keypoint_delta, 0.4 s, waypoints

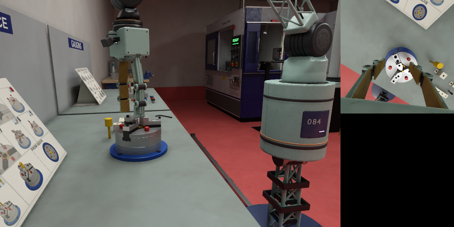R -128 146 733, -1 100 0, -58 0 81, 93. Camera 307, 0 22 98, 100 1 0

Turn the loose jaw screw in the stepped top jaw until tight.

R514502528444500410556501589
